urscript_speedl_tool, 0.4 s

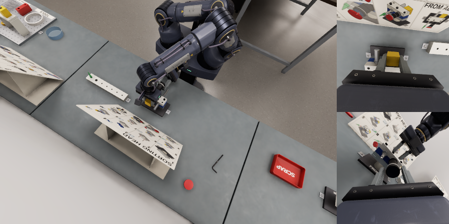R 26 717 465, -49 1 -87, -50 -82 28, 48. L -38 709 354, -1 100 0, -86 -1 50, 33. Base. Camera 1648, 8 92 39, 100 -9 0

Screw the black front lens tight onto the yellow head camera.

speedl(in_tool([0.001, 0.002, 0.001, -0.02, 0.00, -2.09]), a=5) # right
rq_move(235) # right
speedl(in_tool([0.000, 0.000, 0.000, 0.00, 0.00, 0.00]), a=5) # left
rq_move(255) # left
set_base([0.000, 0.000, 0.000])
